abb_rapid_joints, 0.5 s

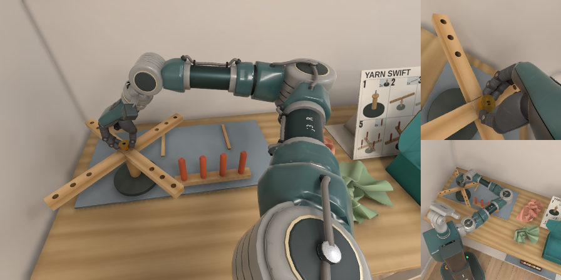R joints 102 80 -98 110 93 -55 -1, 508 -293 164, 2 -1 -100, 86 51 1, 22, tips 15 28 124, 24 65 125, 6 65 125, -10 43 55, -22 41 51. Torso joints 608. Base. Head -58 43. Camera 95 -74 555, 39 -62 -69, -85 -53 0
MoveAbsJ [102.2,80.3,-98.3,110.4,92.8,-55.2,-1.0], vmax, fine, tool0;
g_MoveTo 21.8;
Set_thumb [15.3,27.8,124.3];
Set_index [24.4,64.6,125.2];
Set_middle [6.3,64.6,125.5];
Set_ring [-10.4,42.8,55.4];
Set_little [-21.9,41.4,50.5];
Set_torso [608.4];
Set_base [0.0,0.0,0.0];
Set_head [-58.0,43.1];

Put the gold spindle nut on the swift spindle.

MoveAbsJ [104.6,73.4,-101.3,121.5,59.0,-78.4,72.6], vmax, fine, tool0;
g_MoveTo 6.9;
Set_thumb [15.3,43.6,119.3];
Set_index [22.7,56.2,122.7];
Set_middle [5.7,56.5,122.1];
Set_ring [-10.6,43.0,55.2];
Set_little [-21.5,41.5,50.5];
Set_base [0.0,-0.1,0.0];
